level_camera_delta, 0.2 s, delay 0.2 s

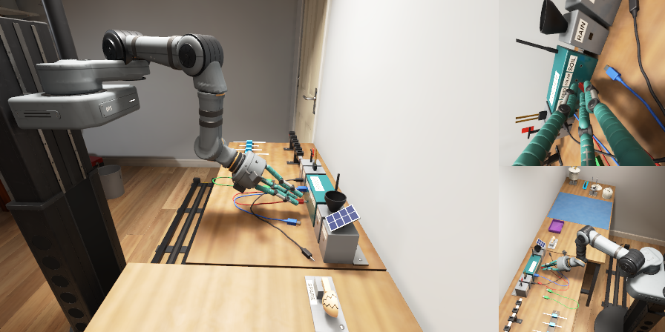R 138 396 615, 84 54 -6, -31 40 -86, 15. Base. Camera 457, 0 42 91, 100 1 0

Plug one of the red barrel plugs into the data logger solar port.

R510499499501500500485 B500500500
